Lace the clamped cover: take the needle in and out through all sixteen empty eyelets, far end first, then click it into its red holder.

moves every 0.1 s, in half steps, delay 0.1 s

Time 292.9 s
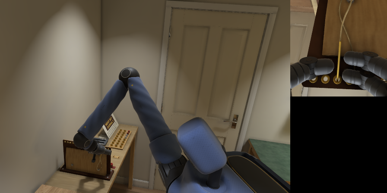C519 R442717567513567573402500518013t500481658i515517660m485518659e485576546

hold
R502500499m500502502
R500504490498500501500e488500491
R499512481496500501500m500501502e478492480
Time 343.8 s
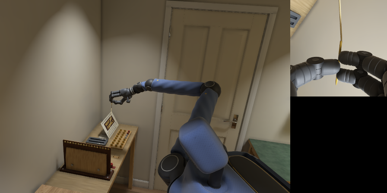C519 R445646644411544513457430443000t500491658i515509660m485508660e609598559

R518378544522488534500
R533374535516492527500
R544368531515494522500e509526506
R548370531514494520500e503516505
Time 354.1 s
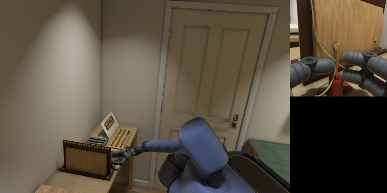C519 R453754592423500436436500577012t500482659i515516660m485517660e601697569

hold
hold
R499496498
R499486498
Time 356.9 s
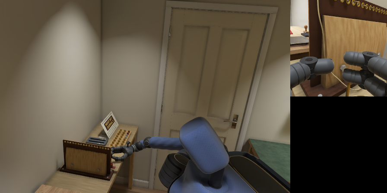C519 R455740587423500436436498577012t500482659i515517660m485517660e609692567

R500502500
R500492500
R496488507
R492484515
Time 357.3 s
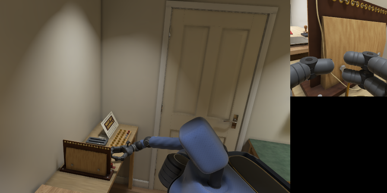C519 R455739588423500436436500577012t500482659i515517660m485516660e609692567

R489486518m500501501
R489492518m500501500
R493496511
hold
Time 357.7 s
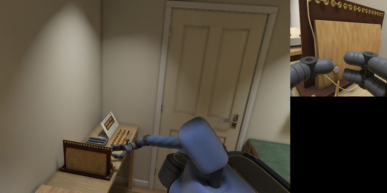C519 R453738592423500436436500577013t500481659i515517660m485517660e606691568

hold
hold
hold
R500490500t500492500i500508500m500507500
R503482503502500500500t500486501i500514500m500513500
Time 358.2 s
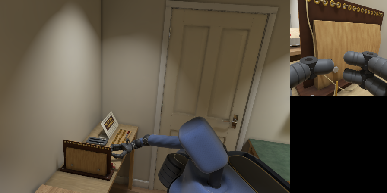C519 R453737592423500436436500577016t500480659i515518660m485519660e607691568

R510468511503500503500
R516454518507500506500
R521444532514500512500
R524442543520500517500t500500499
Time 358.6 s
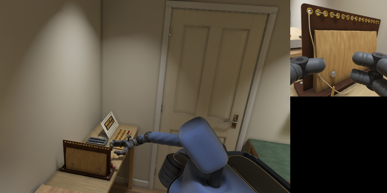C519 R456730596423500436436495577039t500468660i515530660m485530660e608688568

R526440552524500520500
R526438554526500521500
R524442551526500521500
R524448545522500520500
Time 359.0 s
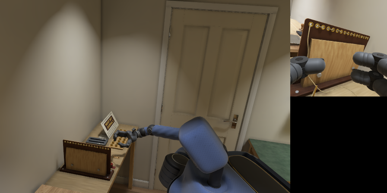C519 R463716609423501436440468573040t500468659i515531660m485530660e609677570

R517462533515500514500
R510474519510500509500
R504486509505500505500
hold
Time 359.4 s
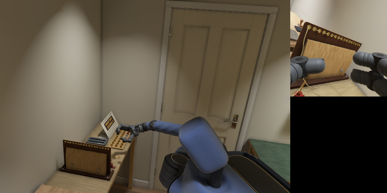C519 R466710614423500436442458570040t500468659i515531660m485530660e609674571

hold
hold
hold
hold
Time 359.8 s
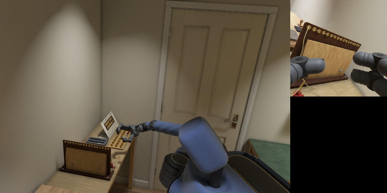C519 R466710614423500436442458570040t500468659i515531660m485530660e609674571

hold
hold
hold
hold
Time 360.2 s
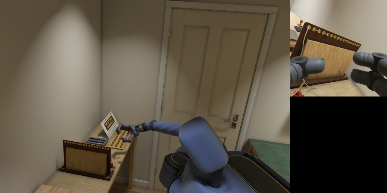C519 R466711614423500436442458570040t500468659i515531660m485530660e609674571

hold
hold
hold
hold
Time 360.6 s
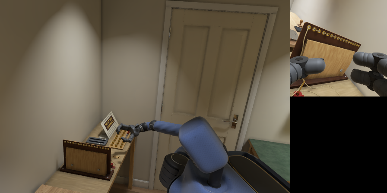C519 R466711614423500436442458570040t500468659i515531660m485530660e609674571

done
